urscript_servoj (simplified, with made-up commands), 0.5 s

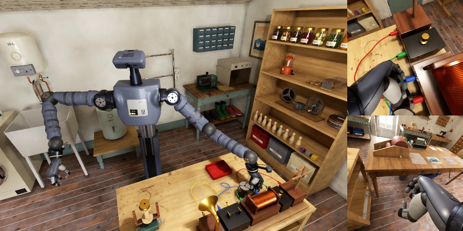R joints 3 97 -39 117 39 -18 83, 439 -400 1003, 10 35 -93, 97 -26 0, 14, tips 17 26 106, 18 67 108, 6 44 74, -10 40 66, -21 39 60. L joints 16 44 17 56 28 -73 90, 471 675 888, 48 -30 -82, 34 -80 50, 0, tips 16 -36 105, 19 -58 106, 7 -44 68, -10 -41 63, -22 -39 57. Torso joints 833. Base. Camera 1117 237 1798, -86 -1 -50, 1 100 -4
right: servoj([0.0536, 1.6858, -0.6812, 2.0382, 0.6863, -0.3209, 1.4565])
right: rq_move(218)
right: set_thumb([0.017, 0.026, 0.106])
right: set_index([0.018, 0.067, 0.108])
right: set_middle([0.006, 0.044, 0.074])
right: set_ring([-0.010, 0.040, 0.066])
right: set_little([-0.021, 0.039, 0.060])
left: servoj([0.2765, 0.7682, 0.3024, 0.9784, 0.4911, -1.2803, 1.5733])
left: rq_move(255)
left: set_thumb([0.016, -0.036, 0.105])
left: set_index([0.019, -0.058, 0.106])
left: set_middle([0.007, -0.044, 0.068])
left: set_ring([-0.010, -0.041, 0.063])
left: set_little([-0.022, -0.039, 0.057])
set_torso([0.833])
set_base([0.000, 0.000, 0.0000])

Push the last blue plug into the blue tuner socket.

right: servoj([0.0479, 1.6739, -0.6667, 2.0338, 0.7036, -0.3315, 1.4341])
right: rq_move(217)
right: set_index([0.018, 0.068, 0.107])
right: set_ring([-0.010, 0.041, 0.067])
left: servoj([0.2672, 0.7710, 0.3097, 0.9819, 0.4968, -1.2827, 1.5655])
left: rq_move(227)
left: set_thumb([0.017, -0.029, 0.106])
left: set_index([0.017, -0.066, 0.108])
left: set_middle([0.006, -0.044, 0.075])
left: set_ring([-0.010, -0.040, 0.066])
left: set_little([-0.021, -0.039, 0.060])
set_base([0.000, 0.000, 0.0009])
